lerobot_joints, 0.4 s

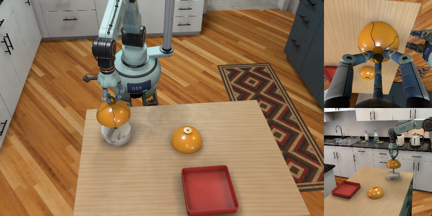R joints 23 15 88 3 69 -169, 459 -186 242, 1 -1 -100, -82 57 -1, 23, tips 0 -20 146, 17 9 147, -16 9 146. Torso joints 278. Base. Camera 1434 -214 1115, -69 18 -70, 24 97 1
{"j1.pos": 22.7, "j2.pos": 15.1, "j3.pos": 87.6, "j4.pos": 3.2, "j5.pos": 69.4, "j6.pos": -168.5, "grip.pos": 16, "thumb_x.pos": 0.0, "thumb_y.pos": -19.9, "thumb_z.pos": 146.0, "index_x.pos": 17.4, "index_y.pos": 9.5, "index_z.pos": 146.6, "middle_x.pos": -15.5, "middle_y.pos": 9.4, "middle_z.pos": 146.3, "t1.pos": 277.6, "forward.pos": 0.0, "left.pos": 0.0, "turn_left.pos": 0.0}

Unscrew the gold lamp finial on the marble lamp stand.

{"j1.pos": 22.8, "j2.pos": 15.0, "j3.pos": 87.5, "j4.pos": 3.1, "j5.pos": 69.4, "j6.pos": -164.6, "grip.pos": 6, "thumb_x.pos": 0.0, "thumb_y.pos": -17.9, "thumb_z.pos": 145.1, "index_x.pos": 14.4, "index_y.pos": 6.5, "index_z.pos": 144.7, "middle_x.pos": -12.6, "middle_y.pos": 7.4, "middle_z.pos": 144.3, "t1.pos": 277.8, "forward.pos": 0.0, "left.pos": 0.0, "turn_left.pos": 0.0}
